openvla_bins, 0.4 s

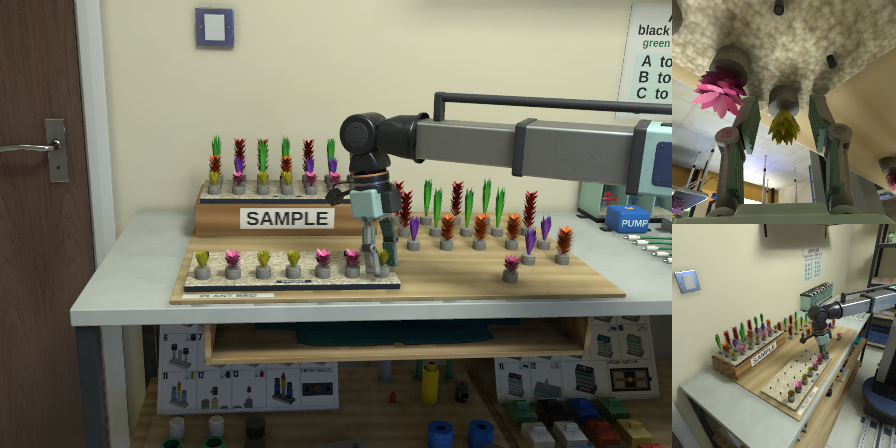R 81 67 1161, 13 98 16, 63 -21 75, 44. Base. Camera 445, 3 -96 -29

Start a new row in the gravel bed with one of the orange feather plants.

139 78 134 137 125 138 130 128 128 128
